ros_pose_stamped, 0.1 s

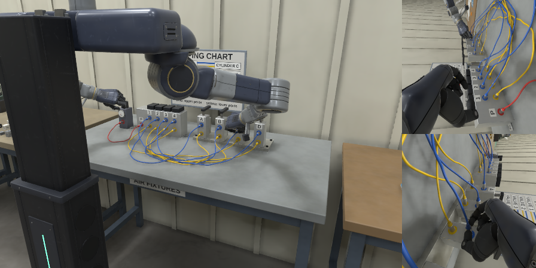R 694 -192 931, 75 2 -66, -3 100 1, 2, tips 17 34 106, 19 58 108, 7 45 64, -10 43 56, -22 42 51. L 571 353 1012, 77 -13 -63, 0 98 -21, 12, tips 17 -28 107, 18 -66 108, 6 -44 74, -10 -40 66, -22 -39 59. Base. Camera -538 -563 1366, 86 39 -33, 41 -91 0
right_pose: {position: {x: 0.6942, y: -0.1925, z: 0.9313}, orientation: {x: -0.011, y: 0.910, z: 0.008, w: 0.414}}
right_gripper: {position: 0.0023}
right_thumb: {thumb_x: 0.0173, thumb_y: 0.0340, thumb_z: 0.1061}
right_index: {index_x: 0.0187, index_y: 0.0577, index_z: 0.1078}
right_middle: {middle_x: 0.0066, middle_y: 0.0447, middle_z: 0.0635}
right_ring: {ring_x: -0.0104, ring_y: 0.0434, ring_z: 0.0563}
right_little: {little_x: -0.0216, little_y: 0.0415, little_z: 0.0515}
left_pose: {position: {x: 0.5712, y: 0.3528, z: 1.0123}, orientation: {x: -0.046, y: 0.901, z: -0.094, w: 0.420}}
left_gripper: {position: 0.0118}
left_thumb: {thumb_x: 0.0172, thumb_y: -0.0282, thumb_z: 0.1067}
left_index: {index_x: 0.0176, index_y: -0.0663, index_z: 0.1075}
left_middle: {middle_x: 0.0062, middle_y: -0.0436, middle_z: 0.0741}
left_ring: {ring_x: -0.0099, ring_y: -0.0405, ring_z: 0.0661}
left_little: {little_x: -0.0216, little_y: -0.0394, little_z: 0.0592}
base: {forward: 0.0000, left: 0.0000, turn_left: 0.000}

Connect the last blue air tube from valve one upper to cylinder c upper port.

right_pose: {position: {x: 0.6951, y: -0.1928, z: 0.9315}, orientation: {x: -0.010, y: 0.910, z: 0.007, w: 0.414}}
right_gripper: {position: 0.0000}
right_thumb: {thumb_x: 0.0175, thumb_y: 0.0371, thumb_z: 0.1049}
right_index: {index_x: 0.0194, index_y: 0.0538, index_z: 0.1058}
right_middle: {middle_x: 0.0066, middle_y: 0.0447, middle_z: 0.0636}
right_ring: {ring_x: -0.0107, ring_y: 0.0428, ring_z: 0.0567}
right_little: {little_x: -0.0211, little_y: 0.0415, little_z: 0.0518}
left_pose: {position: {x: 0.5715, y: 0.3526, z: 1.0122}, orientation: {x: -0.046, y: 0.901, z: -0.094, w: 0.420}}
left_gripper: {position: 0.0121}
left_thumb: {thumb_x: 0.0174, thumb_y: -0.0274, thumb_z: 0.1068}
left_index: {index_x: 0.0175, index_y: -0.0665, index_z: 0.1076}
left_middle: {middle_x: 0.0066, middle_y: -0.0433, middle_z: 0.0739}
left_ring: {ring_x: -0.0099, ring_y: -0.0406, ring_z: 0.0662}
left_little: {little_x: -0.0213, little_y: -0.0394, little_z: 0.0591}
base: {forward: 0.0002, left: 0.0000, turn_left: 0.000}
